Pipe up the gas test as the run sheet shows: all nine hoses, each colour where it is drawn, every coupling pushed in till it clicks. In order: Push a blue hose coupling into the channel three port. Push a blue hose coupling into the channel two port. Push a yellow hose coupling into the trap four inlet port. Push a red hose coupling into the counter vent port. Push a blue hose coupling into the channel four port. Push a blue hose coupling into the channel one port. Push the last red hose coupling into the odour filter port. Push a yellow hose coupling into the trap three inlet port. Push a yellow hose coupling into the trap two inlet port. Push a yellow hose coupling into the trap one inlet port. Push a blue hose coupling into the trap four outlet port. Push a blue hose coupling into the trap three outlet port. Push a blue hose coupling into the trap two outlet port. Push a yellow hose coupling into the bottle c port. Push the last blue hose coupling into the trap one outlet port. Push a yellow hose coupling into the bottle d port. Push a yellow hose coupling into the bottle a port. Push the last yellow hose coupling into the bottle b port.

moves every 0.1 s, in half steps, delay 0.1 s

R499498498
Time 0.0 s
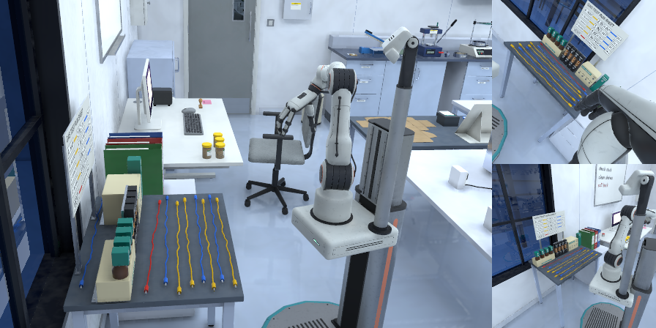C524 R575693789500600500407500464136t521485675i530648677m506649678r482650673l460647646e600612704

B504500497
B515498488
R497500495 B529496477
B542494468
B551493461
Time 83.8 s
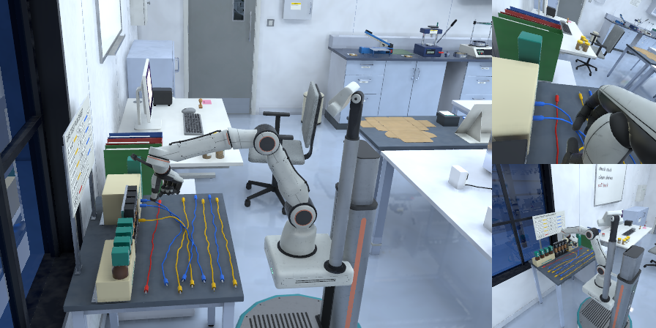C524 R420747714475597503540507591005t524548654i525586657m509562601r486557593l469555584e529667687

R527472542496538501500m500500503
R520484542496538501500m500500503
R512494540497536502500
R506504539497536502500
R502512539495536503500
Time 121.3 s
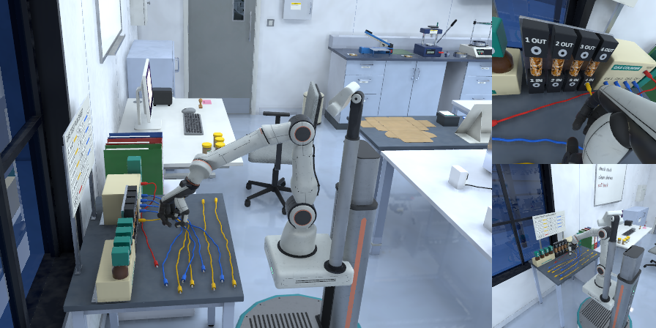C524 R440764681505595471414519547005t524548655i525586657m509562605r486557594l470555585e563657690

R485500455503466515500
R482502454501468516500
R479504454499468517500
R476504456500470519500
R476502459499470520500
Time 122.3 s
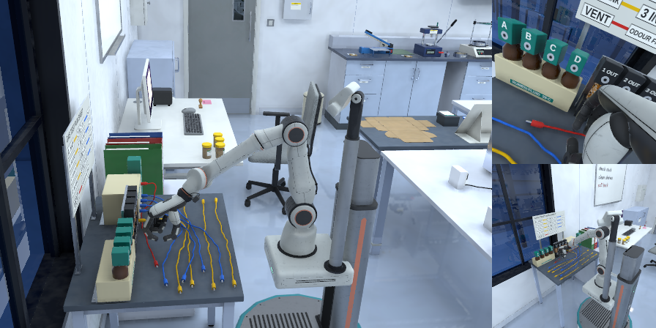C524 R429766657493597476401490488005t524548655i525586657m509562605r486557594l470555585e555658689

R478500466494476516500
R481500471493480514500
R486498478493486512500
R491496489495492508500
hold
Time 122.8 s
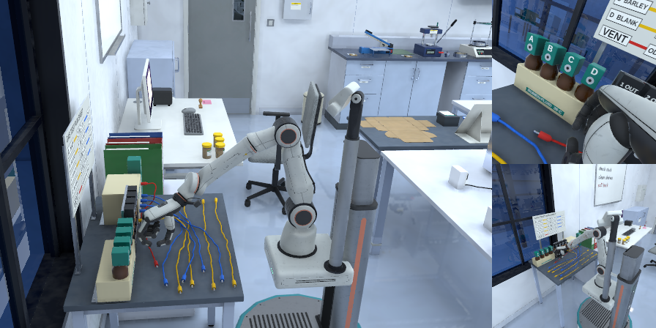C524 R423767649487595471407478470005t524548655i525586657m509562605r486557594l470555585e548659689

R500498500
hold
R502500499
R507508488
R511518474
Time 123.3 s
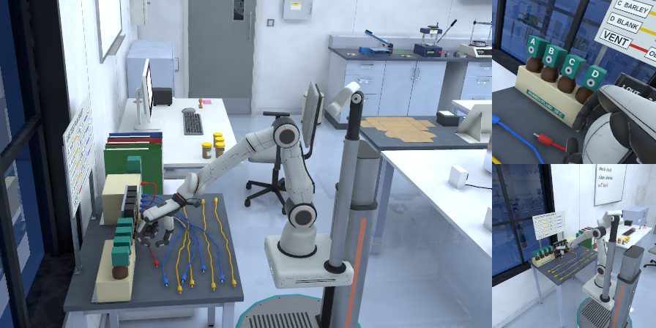C524 R423767648486594470408476469005t524548655i525586657m509562605r486557594l470555585e548659689

R514528460
R517534456
R513534465
R509532480
R505528492
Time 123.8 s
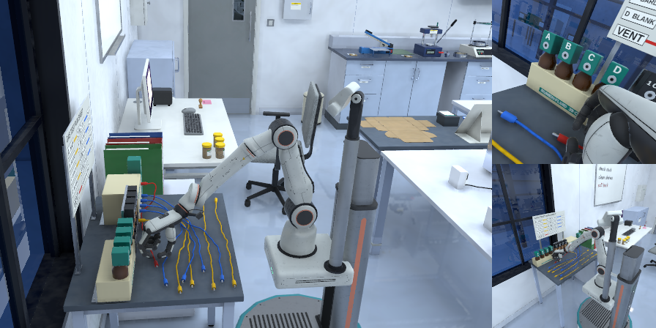C524 R426775639486594470408476469005t524548655i525586657m509562605r486557594l470555585e545660686

R503522498
R503512501
hold
Rt500498501
R500508500t500498502
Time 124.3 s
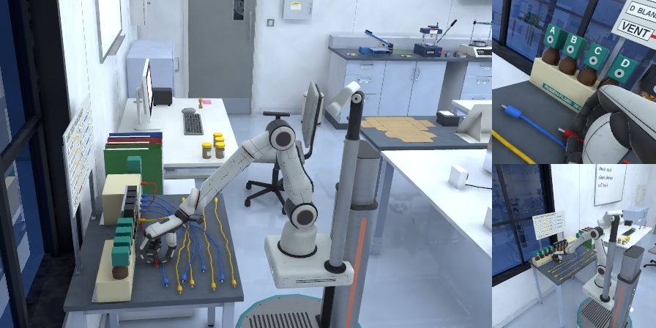C524 R427778638486594470408477469003t525549653i525586657m509562605r486557594l470555585e543661686

R500508500498500501500t500497502
R500510500
R500514500
hold
Rt499497503
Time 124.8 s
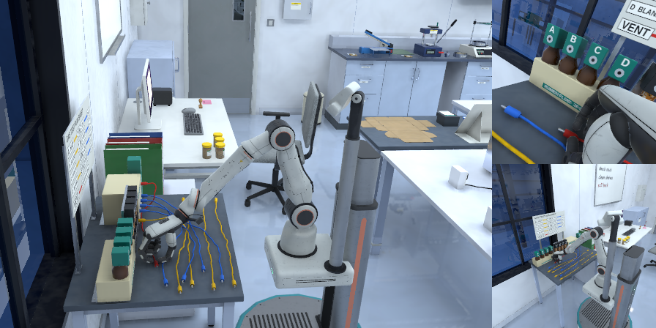C524 R426779638487594470408477469004t525549654i525586657m509562605r486557594l470555585e542661686

Rt499496503
hold
Rt499500502i500498500
Rt499504501i500495500
hold
Rt499504501i500495500
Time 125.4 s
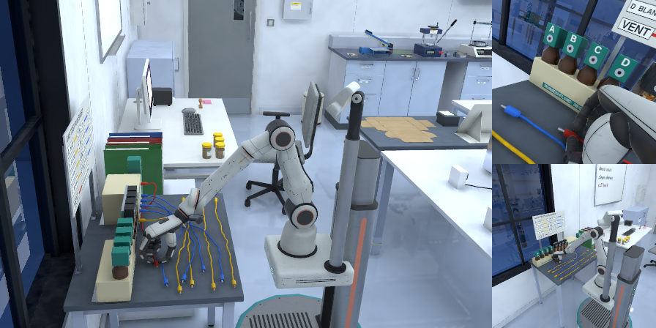C524 R426779638487595470408478469003t525549654i525585657m509562605r486557594l470555585e542661686

Rt499503500i501495500
Rt499499500i501495500
R499510498t500503498i501495497m500500499r500500499l500500499
R500494500t500505499i501495497m500500497r500500497l500501498
R503474508498502501500t500506499i501495497m500500496r500501496l500501497
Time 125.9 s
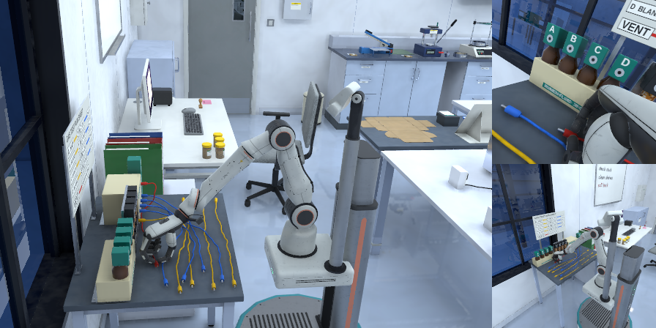C524 R427779638487595470408477469000t525550654i526579657m509562605r486557593l470555584e542661686

R507454533498510501500t500506498i501494497m500500496l501501497
R514444565500520500500t500507497m500500497r500501497l501500497
R519444588501528497500i501493497m500500497
R521452594499530496500t500508496i501492496r500500498l500500498
R518456591502528496500t500509496
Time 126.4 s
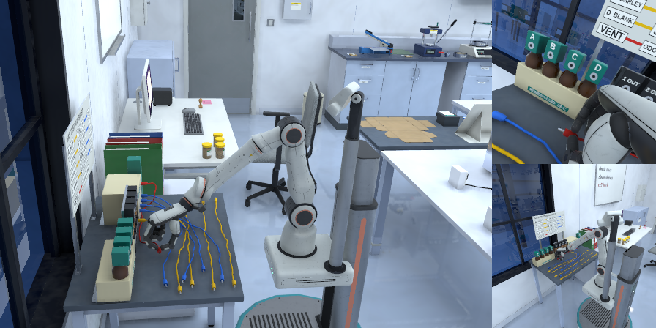C524 R429768650484594472404478482000t525551655i526579657m509562599r486558588l470556580e555658689

R517462585502526496500i502491495m500500499r500501499
R516464580502526496500t501510496r500501499
R516466580501526494500t501510495
R515464581501526494500t501511495i502490494m500501499r500500499l501500499
R514466588503528493500
